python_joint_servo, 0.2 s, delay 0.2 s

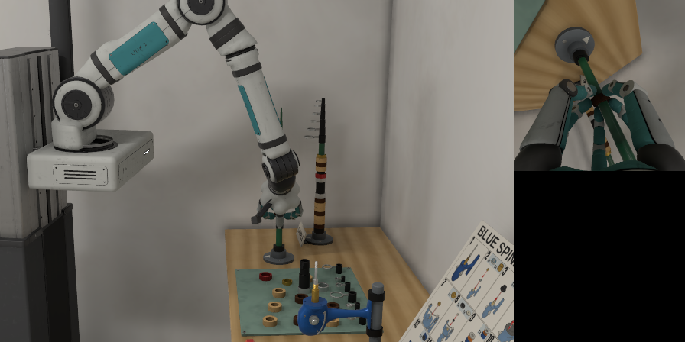R joints -5 45 115 72 49 -153, 498 218 127, -5 71 -70, -5 70 72, 28, tips 0 -21 146, 20 -7 146, 14 18 146, -13 17 146, -19 -6 145. Torso joints 744. Camera 629 -1504 681, -11 96 -25, 99 11 1
arm.servo_j([-0.083, 0.777, 2.011, 1.253, 0.854, -2.666])
arm.gripper.move(0.028)
arm.move_thumb(0.000, -0.021, 0.146)
arm.move_index(0.020, -0.007, 0.146)
arm.move_middle(0.014, 0.018, 0.146)
arm.move_ring(-0.013, 0.017, 0.146)
arm.move_little(-0.019, -0.006, 0.145)
torso.move(0.744)

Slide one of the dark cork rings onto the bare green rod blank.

arm.servo_j([-0.122, 0.918, 1.951, 1.307, 0.731, -2.728])
arm.gripper.move(0.025)
arm.move_index(0.019, -0.006, 0.145)
arm.move_middle(0.011, 0.017, 0.145)
arm.move_little(-0.018, -0.006, 0.145)
